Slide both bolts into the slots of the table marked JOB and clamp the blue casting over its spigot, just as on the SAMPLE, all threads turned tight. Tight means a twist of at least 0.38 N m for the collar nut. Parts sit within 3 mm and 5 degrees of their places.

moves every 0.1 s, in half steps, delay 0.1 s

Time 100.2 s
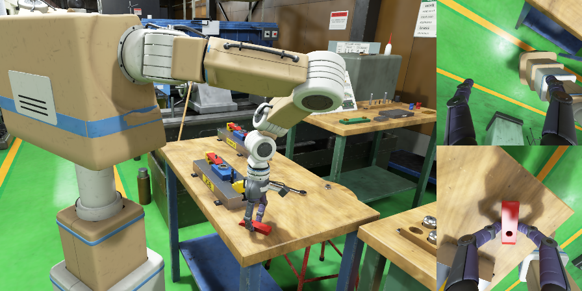C521 R526625433500600500445500417025t500479646i500521647e546520395 L380569565500600500581500442126t500575646i500426647e331486548

Rt500521490i500468484
Rt500526487i500462479
Rt500526487
R498486499t500527487i500462479
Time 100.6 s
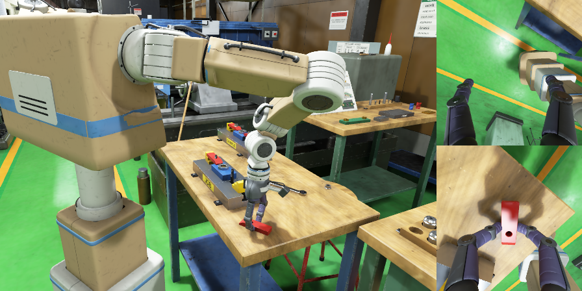C521 R526625433500600500445500417022t500481645i500519646e546520395 L380569565500600500581500442126t500575646i500426647e331486548

R498466499500502500500
R500438500500506500500
R500408500500514500500
R494398514500522500500
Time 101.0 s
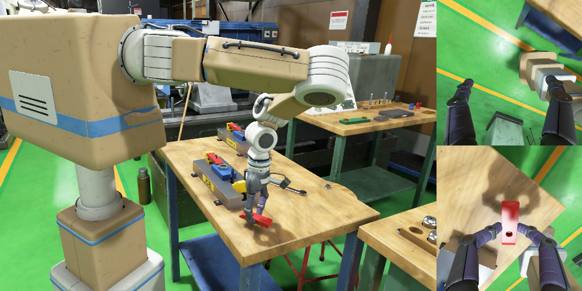C521 R526617433500600500442501418021t500481645i500519646e546518393 L380569565500600500581500442126t500575646i500426647e331486548

R484400540500530500500
R477424571498532501500
R470454598498534501500e505466619
R463480612499534502500e495472635
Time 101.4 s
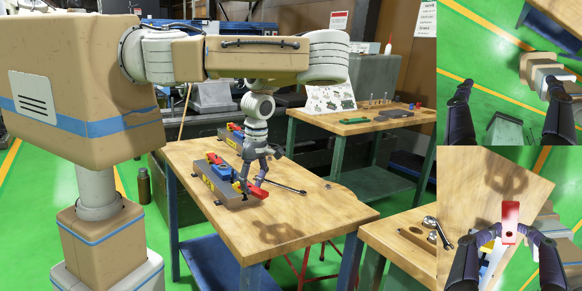C521 R523600443500600500427500432021t500481645i500519646e547510398 L380569565500600500581500442126t500575646i500426647e331486548

R462490615500534500500e482472634
R463494612500532500500e470484627
R466494605502528499500e468494605
R469498590502522499500e466504587
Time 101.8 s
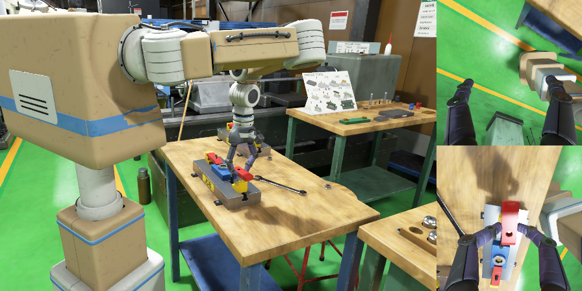C521 R517599466500600499413500451021t500481645i500519646e544505425 L380569565500600500581500442126t500575646i500426647e331486548

R478506562502514499500e475506559
R488508537
R496504514
hold
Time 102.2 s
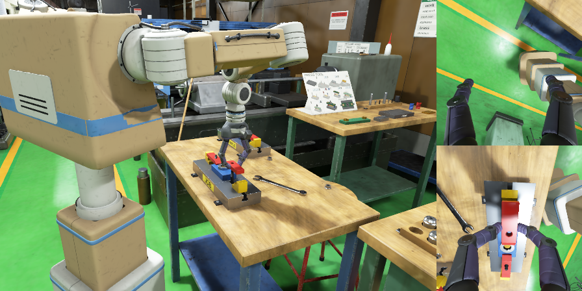C521 R513600479500600500409500458021t500481645i500519646e538506438 L380569565500600500581500442126t500575646i500426647e331486548

hold
hold
hold
R501496498500502500500
R501496496
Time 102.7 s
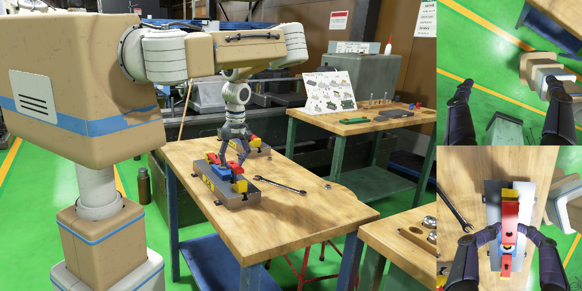C521 R513600479500600500409500458021t500481645i500519646e538506439 L380569565500600500581500442126t500575646i500426647e331486548

R501496496
hold
hold
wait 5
R501500498499500502500
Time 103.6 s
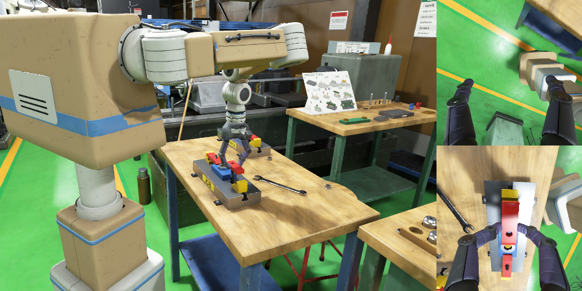C521 R513600479500600500409500459021t500481645i500519646e538506439 L380569565500600500581500442126t500575646i500426647e331486548

R501506498497500503500
R501508498
R499506498498500501500
R499502498
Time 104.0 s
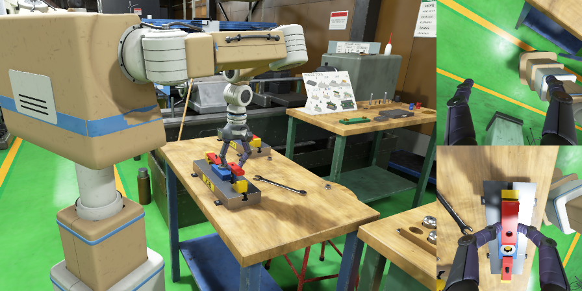C521 R513602479499600498409498459021t500481645i500519646e538507439 L380569565500600500581500442126t500575646i500426647e331486548

R499504496
R501508496
R501510496
R499510498
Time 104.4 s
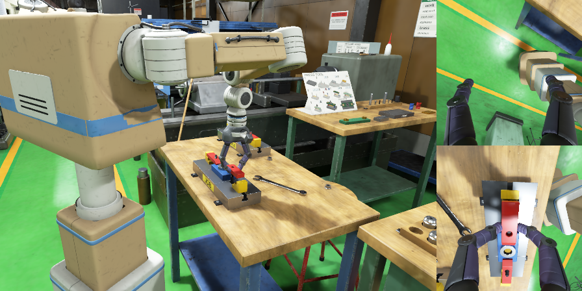C521 R513604479499600498409498459021t500481645i500519646e538508439 L380569565500600500581500442126t500575646i500426647e331486548

R499510498
R499512498
R499510498
R499508496
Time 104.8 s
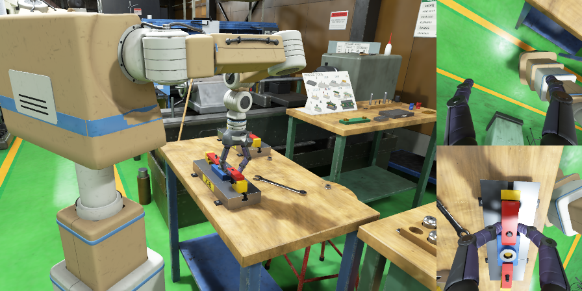C521 R513607479499600498409498459021t500481645i500519646e538510440 L380569565500600500581500442126t500575646i500426647e331486548

R501504496
R501502498
R499500498
R499500498
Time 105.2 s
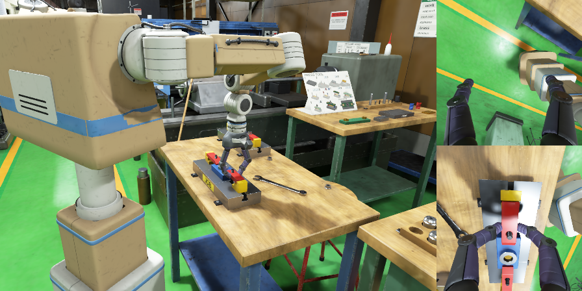C521 R513608479499600498409498459021t500481645i500519646e538511440 L380569565500600500581500442126t500575646i500426647e331486548

hold
hold
hold
Re497492505
Re495474512
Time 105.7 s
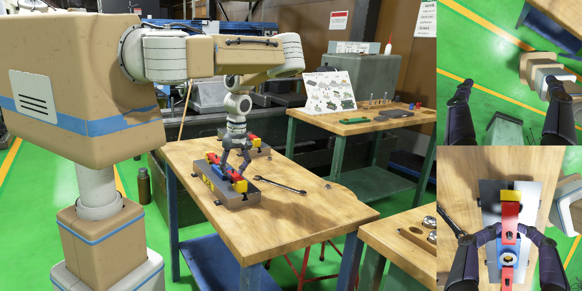C521 R513609479499600498409498459021t500481645i500519646e537512440 L380569565500600500581500442126t500575646i500426647e331486548

Re490466515
Re487462518
R499498496t500515494i500477490e488470516
Rt500501500i500497500e494490508
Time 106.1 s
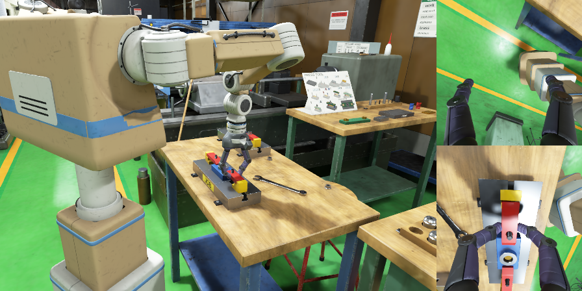C521 R513609479499600498409498459021t500481645i500519646e536506443 L380569565500600500581500442126t500575646i500426647e331486548

Rt500498500i500502500
Rt500496500i500503500e503512497
R501488498502500499500t500491500i500509500
R500468500504500499500t500487501i500513500
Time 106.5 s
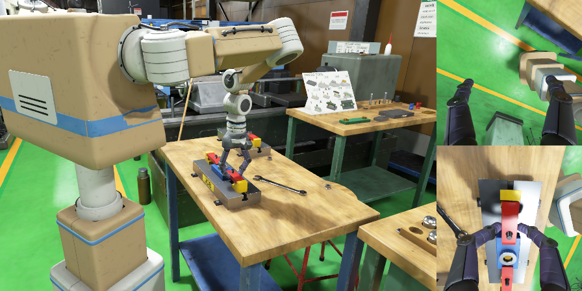C521 R513609479499600498409498459027t500478645i500522646e535505443 L380569565500600500581500442126t500575646i500426647e331486548

R488454518503502497500t500491501i500510500
R473458551i500505500
R460468584500504500500
R452484603500504500500
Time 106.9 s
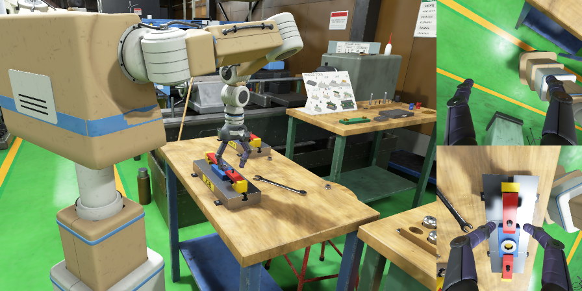C521 R511602483500600500408500460049t500467646i500533646e534501445 L380569565500600500581500442126t500575646i500426647e331486548

R448494610500506500500
R446498611502506499500
R448498608502506499500
R454498601502504499500
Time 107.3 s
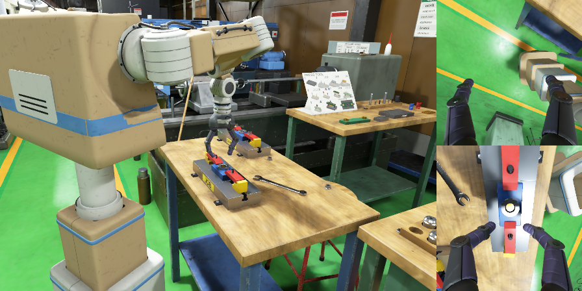C521 R501600506500600499407499463049t500467646i500533646e518503462 L380569565500600500581500442126t500575646i500426647e331486548

R457500591502504499500
R468504569e394528543
R481504543e422524524
R495500518e463510510
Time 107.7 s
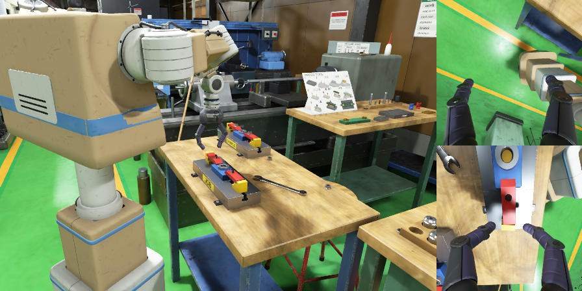C521 R492601525500600499406499466049t500467646i500533646e495509474 L380569565500600500581500442126t500575646i500426647e331486548

Re488502503
hold
R503494495
hold
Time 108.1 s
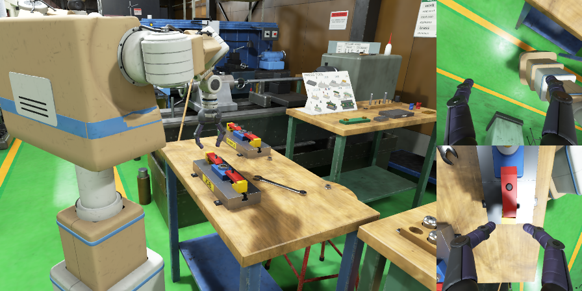C521 R491601528500600499406500466049t500467646i500533646e491509475 L380569565500600500581500442126t500575646i500426647e331486548

hold
hold
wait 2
R500498492
hold
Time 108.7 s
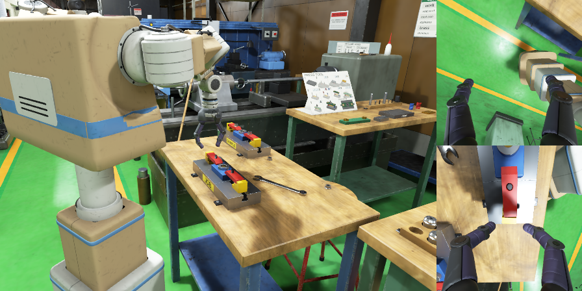C521 R491601528500600500406500466049t500467646i500533646e492509475 L380569565500600500581500442126t500575646i500426647e331486548

R502496491
R502496493
hold
hold
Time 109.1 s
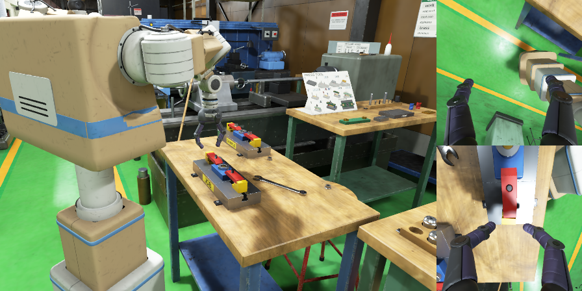C521 R492601527500600500406500466049t500467646i500533646e493509475 L380569565500600500581500442126t500575646i500426647e331486548

R500518494
R500538494
R500534494e485542504
hold
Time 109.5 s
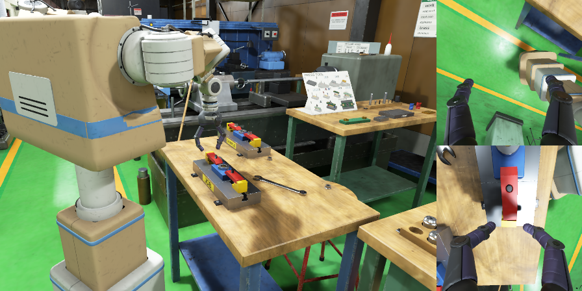C521 R492605527500600499406500466049t500467646i500533646e492512475 L380569565500600500581500442126t500575646i500426647e331486548

R501500496
hold
hold
hold
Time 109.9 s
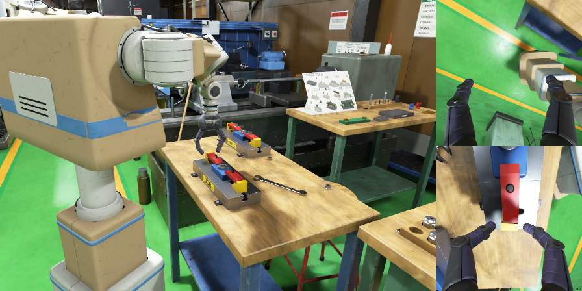C521 R492607527500600500406500466049t500467646i500533646e491515475 L380569565500600500581500442126t500575646i500426647e331486548

R500500494 L501502496e502522508
R500512494e494528502 L501512496e501540510
R500524494e492544502 L499524498e502544508
R500526492e490546501 L499524498e503534503
